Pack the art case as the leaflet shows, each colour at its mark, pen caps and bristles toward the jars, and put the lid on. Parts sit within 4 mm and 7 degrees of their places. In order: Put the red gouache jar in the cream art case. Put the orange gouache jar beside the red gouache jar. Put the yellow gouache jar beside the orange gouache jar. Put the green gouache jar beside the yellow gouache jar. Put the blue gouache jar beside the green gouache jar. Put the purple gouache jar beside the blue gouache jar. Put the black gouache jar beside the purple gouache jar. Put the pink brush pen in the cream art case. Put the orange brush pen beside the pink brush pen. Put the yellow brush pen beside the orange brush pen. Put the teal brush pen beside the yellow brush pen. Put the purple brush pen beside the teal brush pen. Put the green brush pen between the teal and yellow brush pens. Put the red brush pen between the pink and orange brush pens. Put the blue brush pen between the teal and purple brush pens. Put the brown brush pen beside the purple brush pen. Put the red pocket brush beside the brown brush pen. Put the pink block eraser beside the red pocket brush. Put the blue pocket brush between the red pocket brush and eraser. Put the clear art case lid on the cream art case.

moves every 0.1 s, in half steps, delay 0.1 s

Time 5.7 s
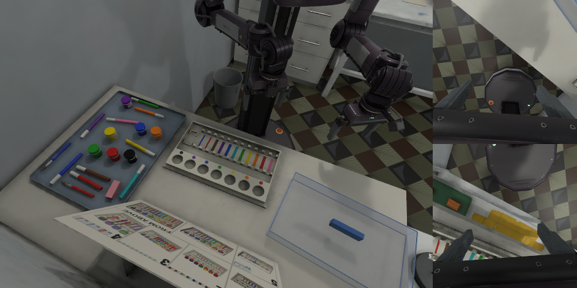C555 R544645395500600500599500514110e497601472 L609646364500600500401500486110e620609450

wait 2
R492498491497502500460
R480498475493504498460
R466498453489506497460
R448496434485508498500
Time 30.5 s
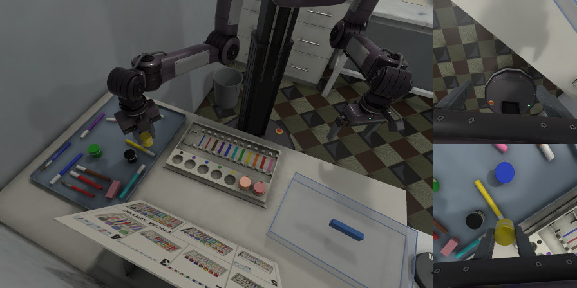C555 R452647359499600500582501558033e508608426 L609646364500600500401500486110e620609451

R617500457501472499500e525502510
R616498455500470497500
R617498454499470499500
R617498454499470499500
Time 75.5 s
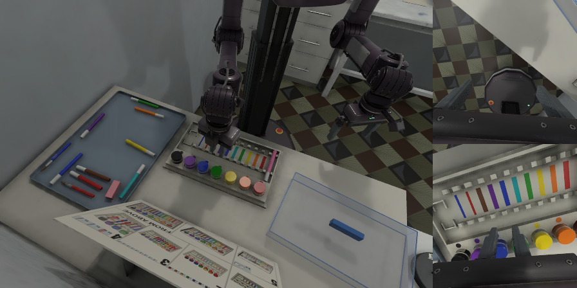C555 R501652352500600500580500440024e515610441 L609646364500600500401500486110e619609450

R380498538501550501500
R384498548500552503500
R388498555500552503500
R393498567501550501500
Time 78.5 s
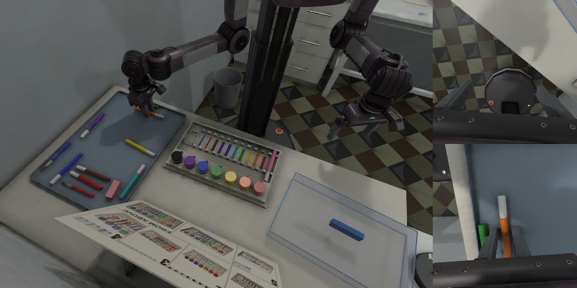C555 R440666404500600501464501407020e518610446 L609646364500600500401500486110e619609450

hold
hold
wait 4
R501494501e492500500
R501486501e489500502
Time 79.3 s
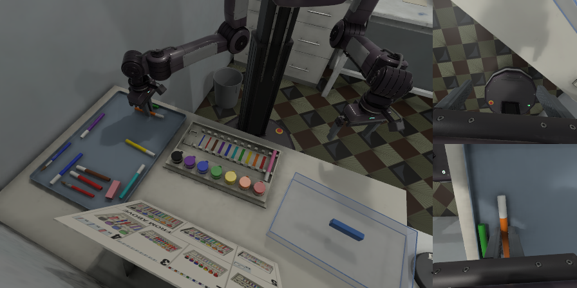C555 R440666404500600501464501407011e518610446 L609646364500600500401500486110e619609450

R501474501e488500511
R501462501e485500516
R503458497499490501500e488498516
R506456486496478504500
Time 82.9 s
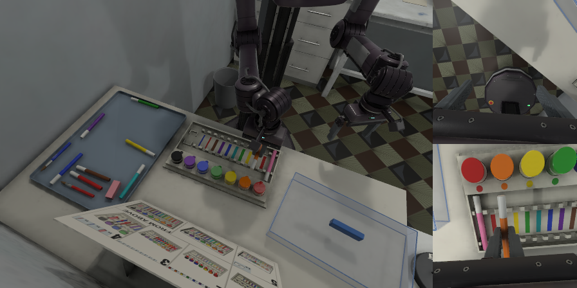C555 R537653351500600500408500540011e530609436 L609646364500600500401500486110e620609451

R499514499490500504500
R500520500490500504500
R500526503491500502500
R500526503
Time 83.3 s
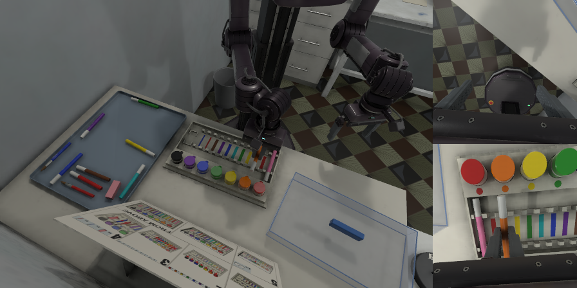C555 R537657350497600493408500540011e522610437 L609646364500600500401500486110e620609451

R501522504
R503516506
R501512504504500499500
R500510503507500496500
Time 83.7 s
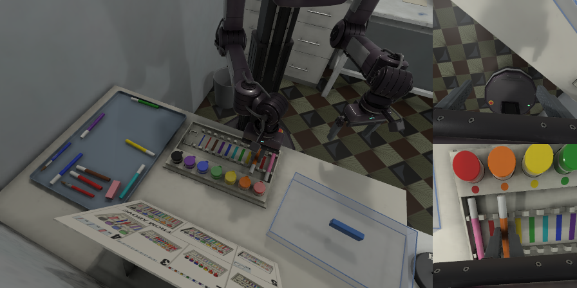C555 R537662351497600492408500540011e516610438 L609646364500600500401500486110e620609451

R501508501509500495500
R501506501509498498500
R501502501507500499500
R500500500504500499515
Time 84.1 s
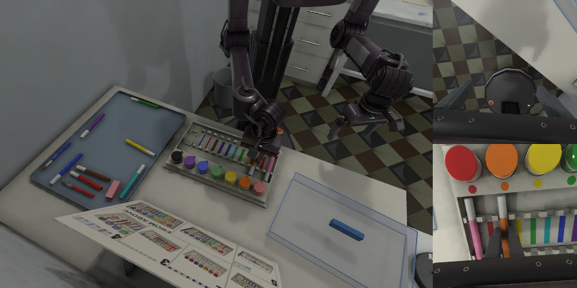C555 R537664351499600499408500539011e520610436 L609646364500600500401500486110e620609450

R500500500501500499504
R501498501
R500492503
R500486503
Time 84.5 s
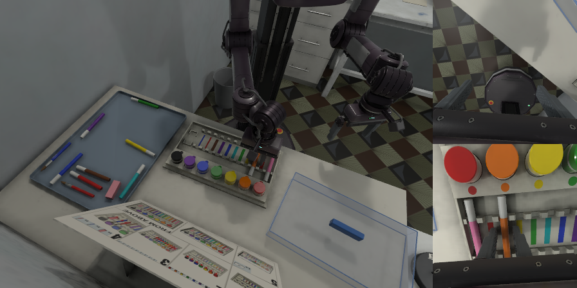C555 R537664351500600500408500539026e522609435 L609646364500600500401500486110e620609451

R500476503
R499466501499502501500
R494462500497512500500
R483462499494524500509
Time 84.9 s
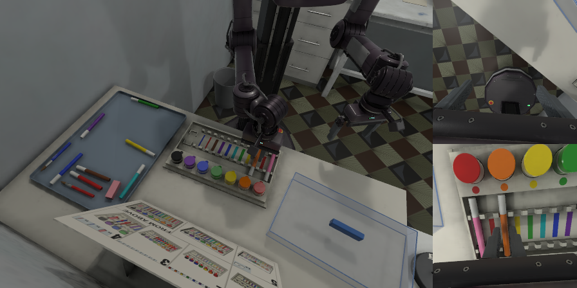C555 R536658351500600499409500541015e525609436 L609646364500600500401500486110e620609451

R468468497490544498500
R455476495488566495500
R442484493482582492500
R434490492479592489500
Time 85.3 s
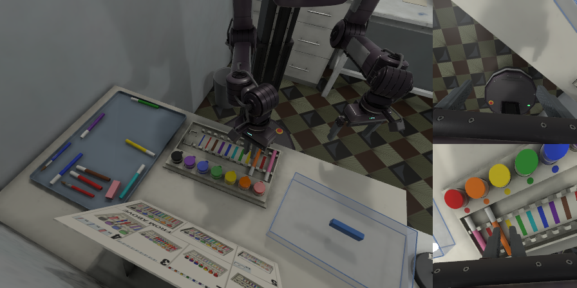C555 R528652349501600491433507573019e526609439 L609646364500600500401500486110e620609451

R431490495481596488500
R429490496482596486500
R426492499485596484500
R426494505488596481500
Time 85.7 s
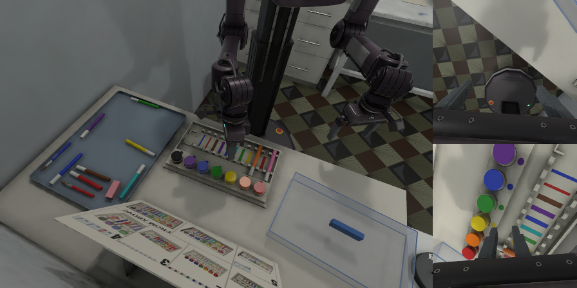C555 R512650348499597477500523597024e519610448 L609646364500600500401500486110e619609451

R427498509492598483500
R427498512495596483500
R427498517495596480500
R430498520495596480500
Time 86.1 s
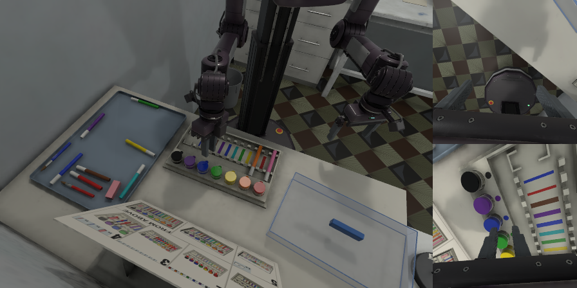C555 R496650350494596474569523568024e519609452 L609646364500600500401500486110e620609450

R431498522494596481500
R432498523494598481500
R434498522494596481500
R432498521492596483500
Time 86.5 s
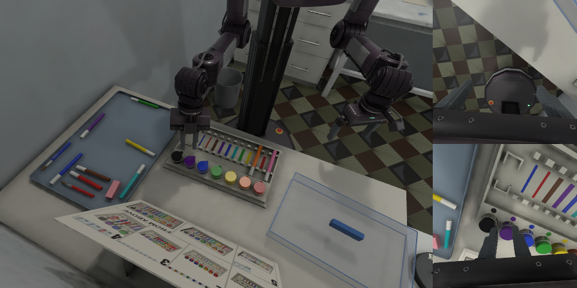C555 R480650355490596475599510500024e521609451 L609646364500600500401500486110e619609450

R431500519492596483500
R431500516492596483500
R433500515495596480500
R433502515500596479500
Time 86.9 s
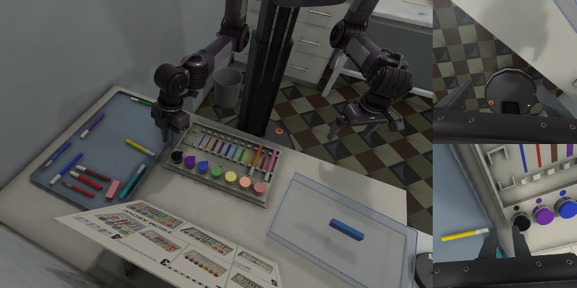C555 R465650358487597479573495432024e519610446 L609646364500600500401500486110e620609450

R434506514503596479500
R435506515507596478500
R437506516508594479500
R440508514511590482500
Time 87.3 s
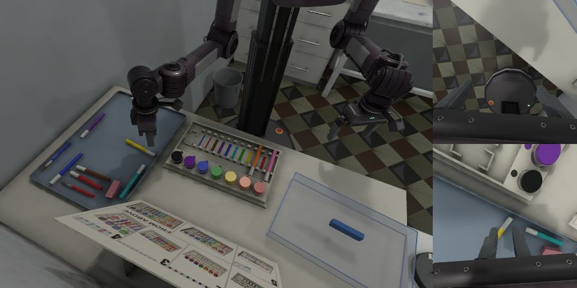C555 R450652361492599490506490401024e508609437 L609646364500600500401500486110e620609450

R451510512511576485500
R463510509508558490500
R478510509504536496500
R490508507503518497500
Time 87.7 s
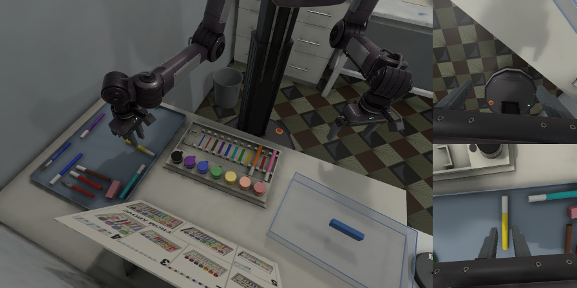C555 R440654363500600499454499411024e497606428 L608646364500600500401500486110e619609451

R498504504501506499500
R501498501
hold
hold
hold
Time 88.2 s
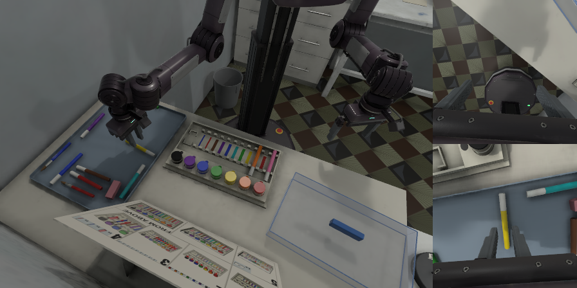C555 R439655364500600500450500413024e496605426 L609646364500600500401500486110e619609451

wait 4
R503502503
R503510503
R503520500
R503528500
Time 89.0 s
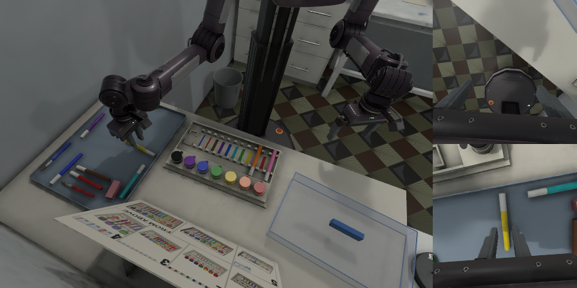C555 R439657364500600500450500413024e497606426 L609646364500600500401500486110e619609451

R503530503
R503530503
R501522501
R501512501499500501476
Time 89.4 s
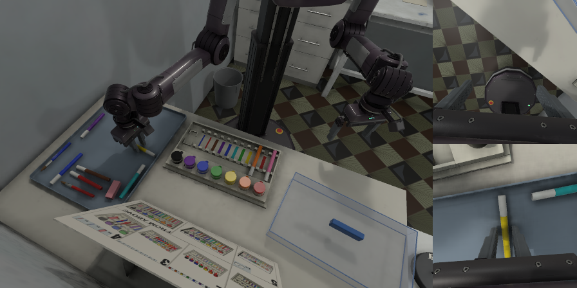C555 R439665364501600500450501413024e500606423 L609646364500600500401500486110e619609451

hold
R503500503
hold
hold
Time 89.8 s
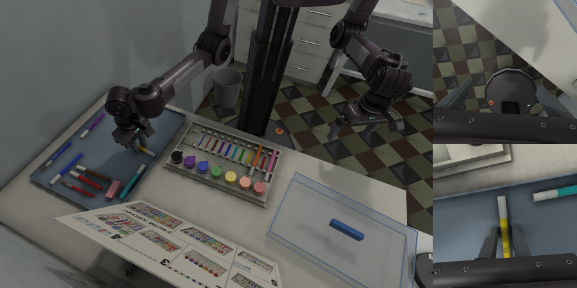C555 R439666363500600500450500413023e502606422 L609646364500600500401500486110e620609451

hold
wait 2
R501496501
R501492501
R500484503
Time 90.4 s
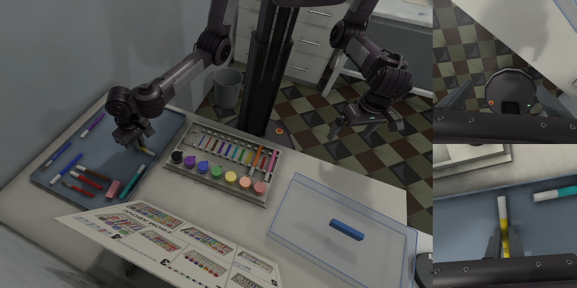C555 R439666363500600500450500413011e501606422 L609646364500600500401500486110e620609451

R500472503
R501462501
R507456499499490501500
R512456495499478501500
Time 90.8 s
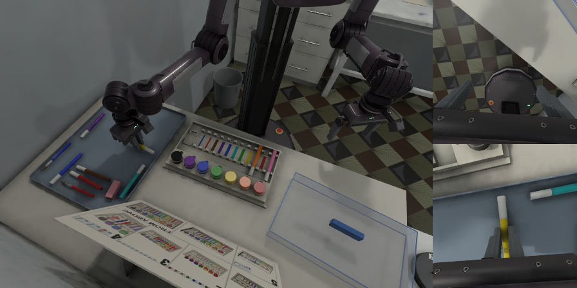C555 R439660363500600500450500413011e499606425 L609646364500600500401500486110e620609451

R522462488497458506500
R531472483494440508500
R539484478492422510500
R545490473492410512500
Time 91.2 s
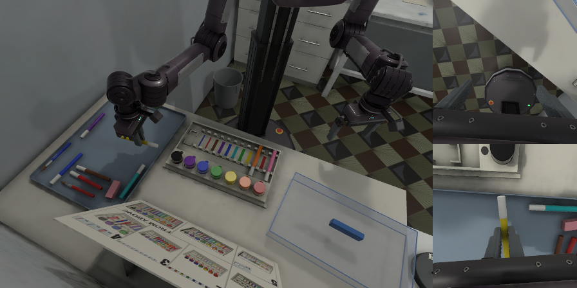C555 R443653361496600497479496402011e499607430 L608646364500600500401500486110e619609451

R550492471493406517500
R552492472495404518500
R557492473496404517500
R561494478501406516500
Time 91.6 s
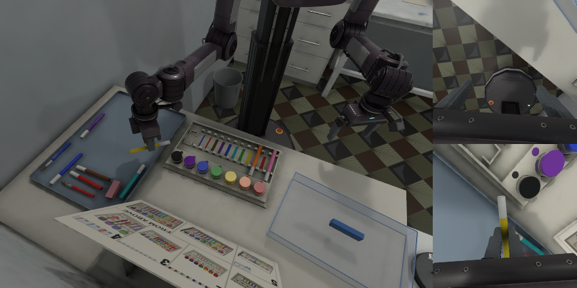C555 R454651354490599487550494413011e508609434 L609646364500600500401500486110e620609451

R565496482503406516500
R567498485505404514500
R569498484506404513500
R568498479506406513500
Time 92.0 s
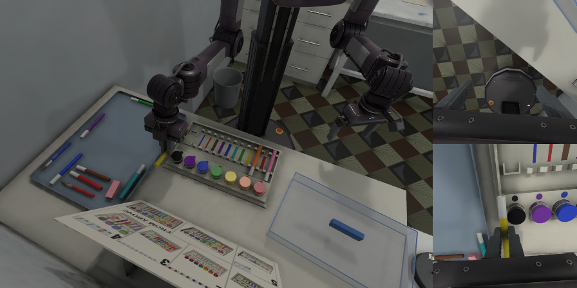C555 R468650349490598482595504470011e514610439 L609646364500600500401500486110e620609450

R569498478505404514500
R569498478505404514500
R573500483506406513500
R574500490508406512500
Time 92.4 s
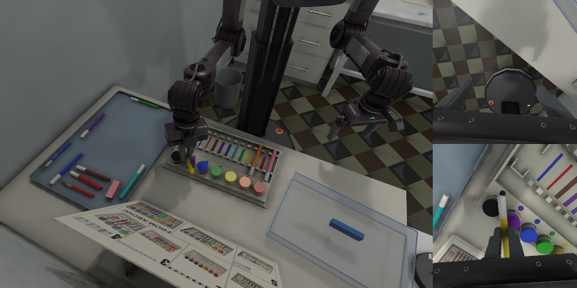C555 R483650344493598481589515542011e516610439 L609646364500600500401500486110e620609450

R574500498509404510500
R576502507512404511500
R578504515515406508500
R577504522517406507500e522498491
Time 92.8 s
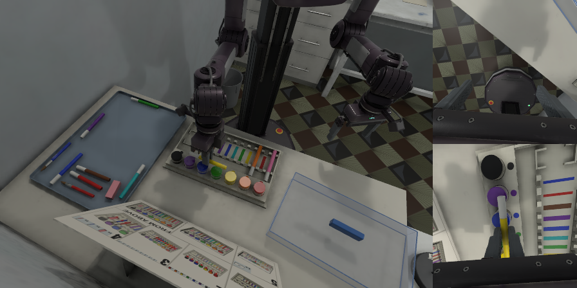C555 R499651343497599485536515592011e518610438 L609646364500600500401500486110e620609450

R572504526515404505500
R572504529514404504500
R571502528511404503500
R565502525508406500500
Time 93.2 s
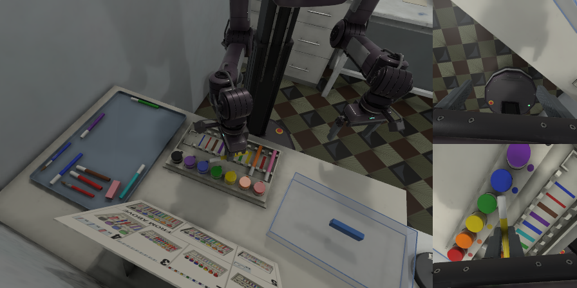C555 R516652348500600496464504593011e524609437 L609646364500600500401500486110e620609451

R557500521504418499500
R546500518503430500500e511498506
R532500514500450500500e495502510
R519498510500470500500e495502507
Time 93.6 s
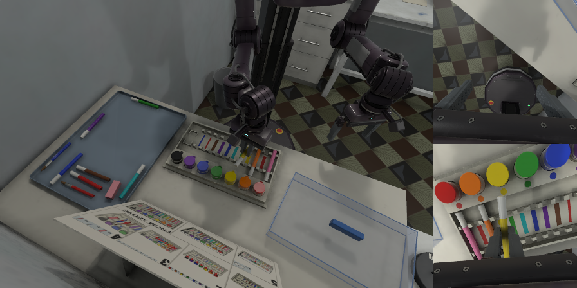C555 R528653352500600500415500552011e529609438 L609646364500600500401500486110e620609451

R510498505500486500500e496500501
hold
hold
hold
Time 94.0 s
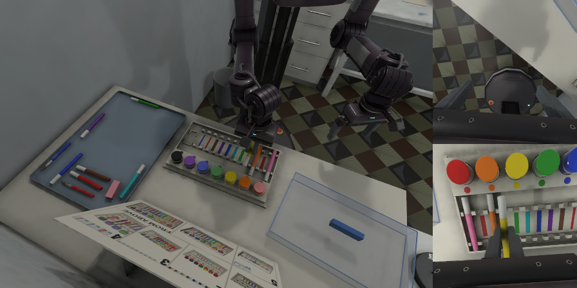C555 R531653353500600500408500540011e528609439 L609646364500600500401500486110e620609451

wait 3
R500500503
hold
R499498501
hold
hold
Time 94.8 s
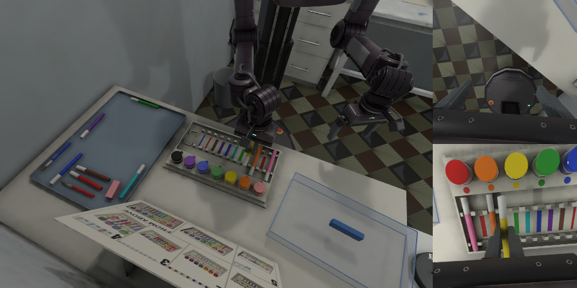C555 R531653353500600500408500540011e528609439 L609646364500600500401500486110e620609451

R501502501496500501500
R500508500491500502500
R497514500490498504500
R499520501490498504500
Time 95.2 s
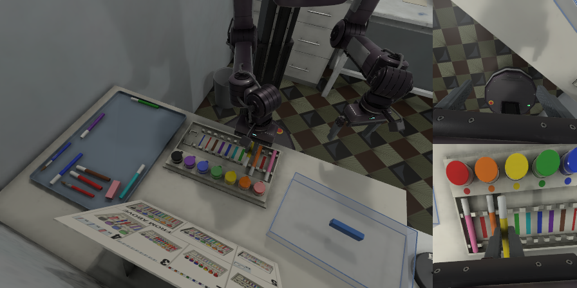C555 R531654353499600497408500540011e526609440 L609646364500600500401500486110e620609451

R500524500491500502500
R501526501494500503500
R501522504499500501500
R501516504501500499500
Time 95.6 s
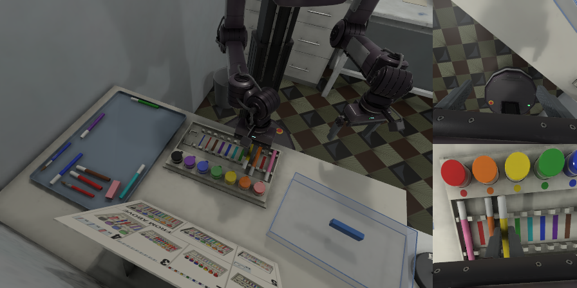C555 R531659353496600491408500539011e516610442 L609646364500600500401500486110e620609451

R501512504504500496500
R501510504507500496500
R501506501509500498500
R501504501509500498500
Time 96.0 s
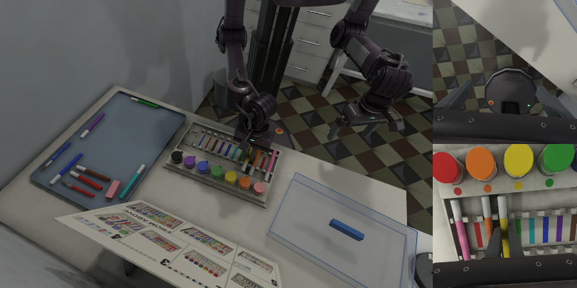C555 R531663353498600495408500539011e517610442 L609646364500600500401500486110e620609451

R500502500506500497500
R500502500504500499514
R500500503501500499504
hold
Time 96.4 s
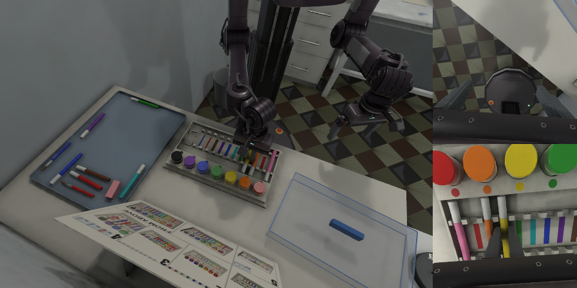C555 R531664353500600500408500539011e521610439 L609646364500600500401500486110e620609451

R501494501500500500500
R501488501
R503476500
R500468500
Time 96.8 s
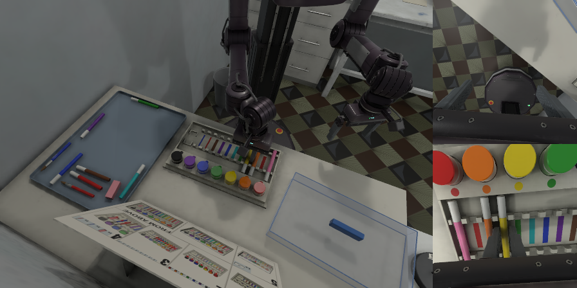C555 R531663353500600500408500539015e522610439 L608646364500600500401500486110e620609451

R492464500500510500500
R478464496500522500500
R457472491500540500500
R438480485500558500500
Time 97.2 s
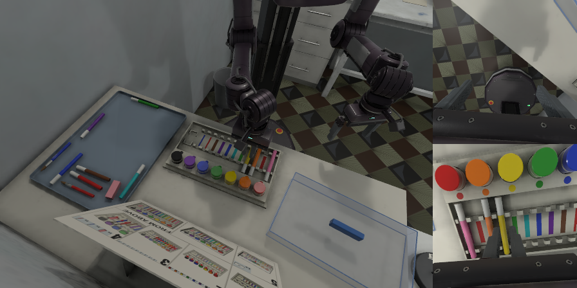C555 R528655352500600500412500547015e527609439 L609646364500600500401500486110e620609451

R420490483500576500500
R406496482500590500500
R400498482501596501500
R402498483501596501500
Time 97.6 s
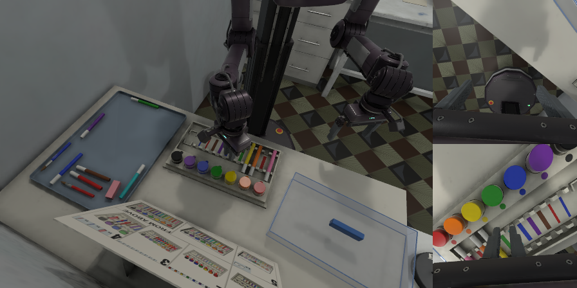C555 R511653349501600500450500587015e524609435 L609646364500600500401500486110e620609451

R400498482499596501500
R400498482499596501500
R402498481500596500500
R402498481500596500500
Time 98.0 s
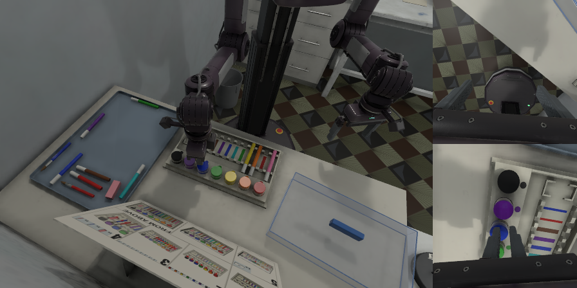C555 R489653344501600500523500597015e517609429 L609646364500600500401500486110e620609451

R402498481500596497500
R403496479499594496500
R403496479499594493500
R405496481500594492500
